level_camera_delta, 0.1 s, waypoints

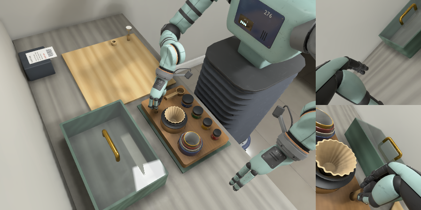R 49 685 527, 0 100 -2, -55 -1 -83, 9, tips 13 27 105, 19 47 105, 6 49 105. L 266 529 206, 0 100 0, 85 0 53, 81, tips 13 10 103, 18 -89 104, 3 -89 105. Base. Camera 1529, 6 79 61, 100 -8 0

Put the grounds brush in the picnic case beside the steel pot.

R501518501500500500491t501514495i499493497m499493497 L500500501500500500500 B500500500
